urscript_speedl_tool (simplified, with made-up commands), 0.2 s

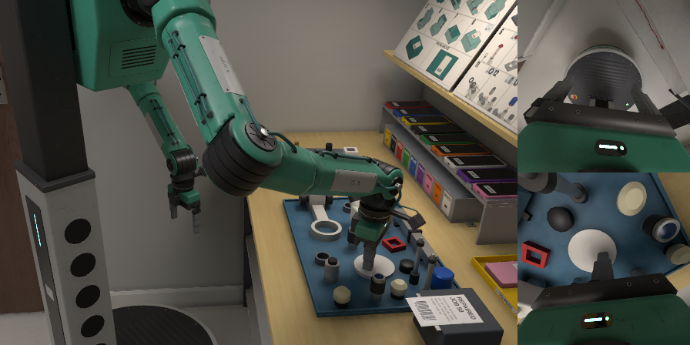R 252 664 936, -1 100 0, -48 -1 -88, 0. L -220 842 1399, 0 100 0, 68 0 -73, 110. Base. Camera 1494, 1 43 90, 100 -2 0

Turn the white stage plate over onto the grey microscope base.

right: speedl(in_tool([0.009, -0.010, -0.055, 0.01, 0.00, -0.08]), a=5)
right: rq_move(164)
left: speedl(in_tool([0.000, 0.000, 0.000, 0.00, 0.00, 0.00]), a=5)
left: rq_move(0)
set_base([0.000, 0.000, 0.00])
